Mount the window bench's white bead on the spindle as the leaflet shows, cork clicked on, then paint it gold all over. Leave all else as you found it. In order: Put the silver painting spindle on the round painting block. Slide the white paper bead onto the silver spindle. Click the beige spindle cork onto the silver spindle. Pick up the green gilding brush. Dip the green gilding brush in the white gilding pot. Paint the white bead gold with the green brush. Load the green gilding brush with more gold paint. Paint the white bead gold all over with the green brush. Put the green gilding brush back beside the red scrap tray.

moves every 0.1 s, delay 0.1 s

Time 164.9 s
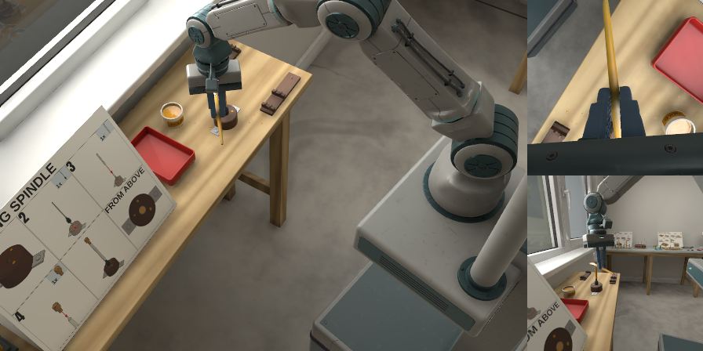C556 R467784480501599486400500493009e530679449

R482495503500519501500
R484495505500519500500
R486495505500518500500
R488496505500516500500
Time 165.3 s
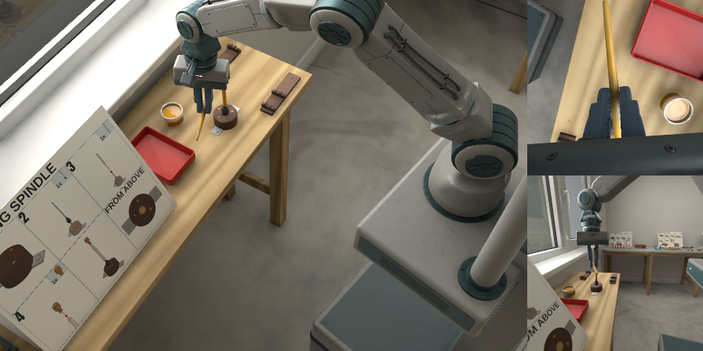C556 R460782481497599486402500521009e527682448

R490496505500513500500
R493497504500511500500
R495498504500509501500
R498499503500506501500
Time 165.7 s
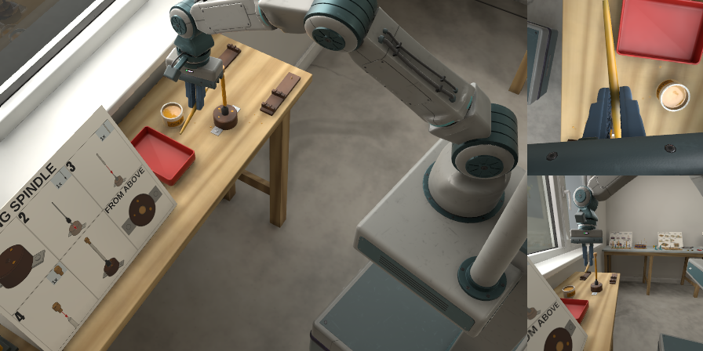C556 R457781483494599487407500538009e526683448

R499499501
hold
hold
R502500500
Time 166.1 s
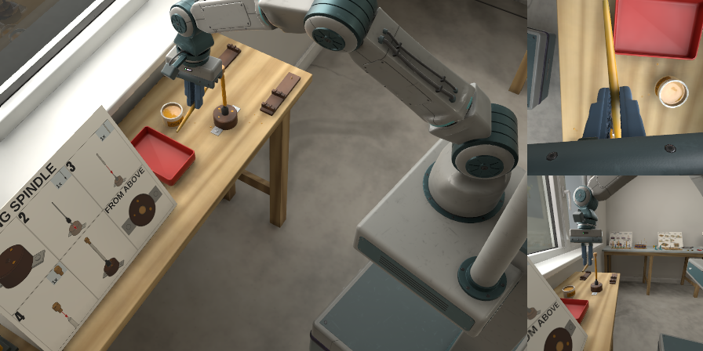C556 R457781484494599487408500540009e526683447

R502500499
R503500499
R502500499500500499500
R502500499
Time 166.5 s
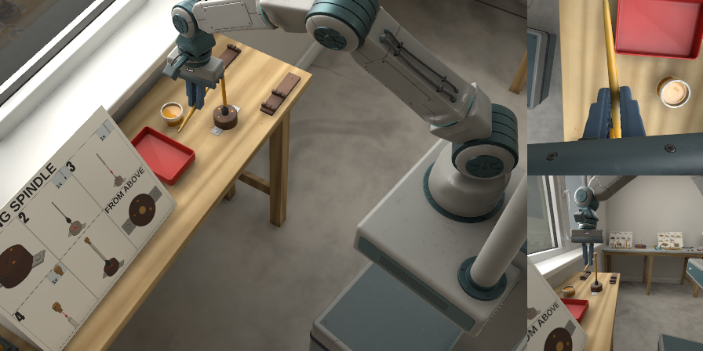C556 R458781483494599487408500540009e526683447

R502500499
R503500499
R503500499
R503500499
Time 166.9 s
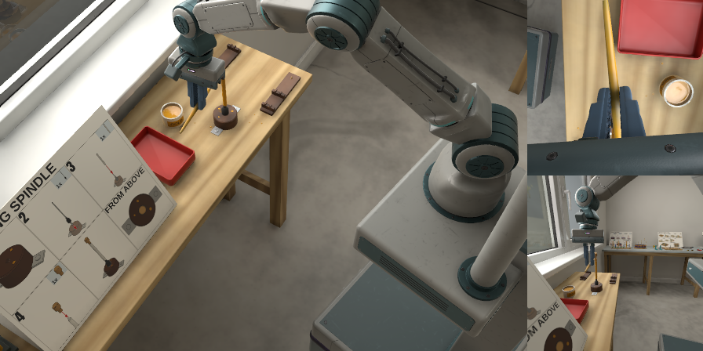C556 R459781483495599487408500540009e526682447

R502500499
hold
hold
hold
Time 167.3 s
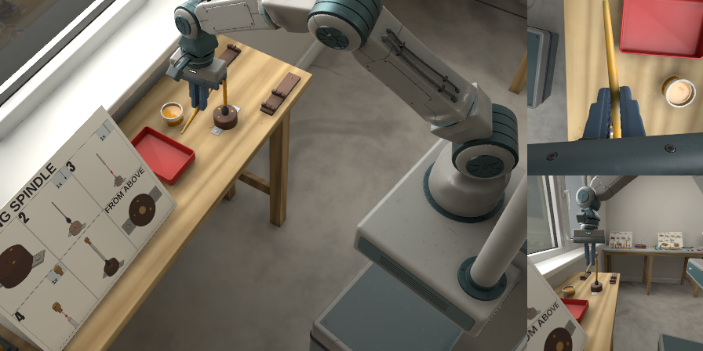C556 R459781483495599487408500540009e527682447

R501500500
hold
R501501500
R501503499
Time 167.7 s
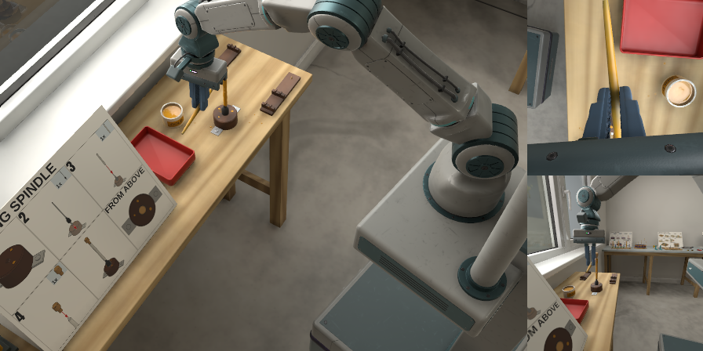C556 R459781483495599487408500540009e527682447

R501503499
R501502499
R501500500
R501497500
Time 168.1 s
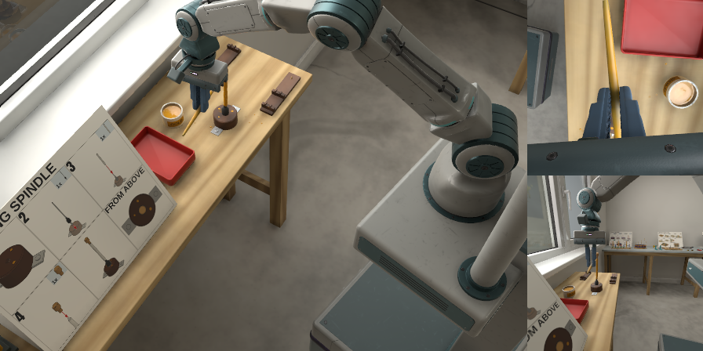C556 R460782482495599487408500540009e527682447

R501496500
R501496500
R500497500
R500498500
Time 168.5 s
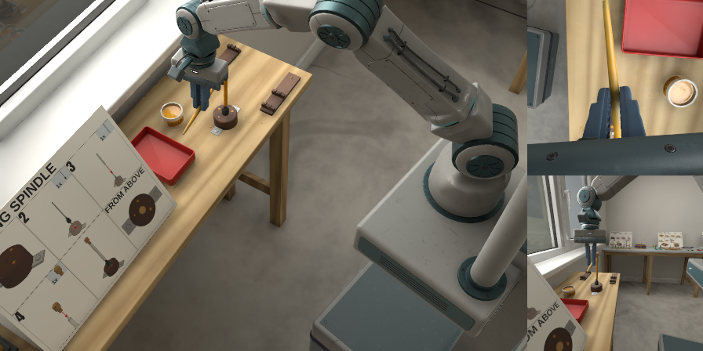C556 R460781482495599487408500540009e527681446

R500500500
R500503500
R500505500
R500506500
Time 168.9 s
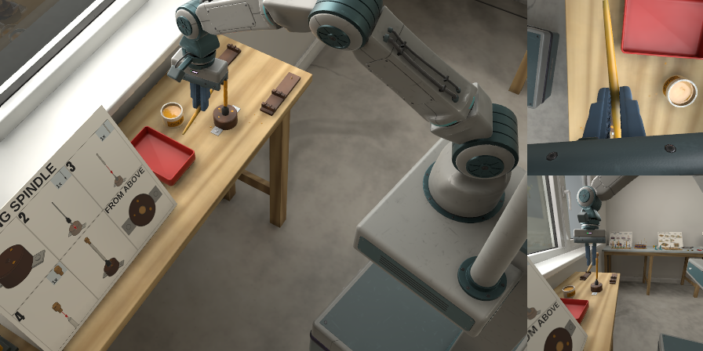C556 R460782482495599487408500540009e527681447

R500506500
R500506500
R500506500
R500507501
